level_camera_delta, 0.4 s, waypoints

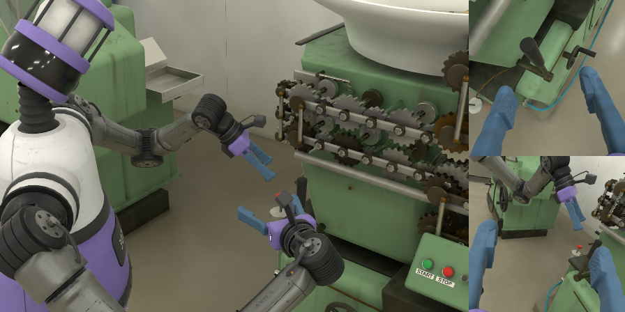R 62 667 1081, -37 7 93, 93 0 37, 100. L 73 746 1411, 68 74 3, 3 0 -100, 70. Camera 1688, -1 45 89, 100 1 0

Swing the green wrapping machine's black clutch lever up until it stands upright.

R500500500 L489493495500500501500
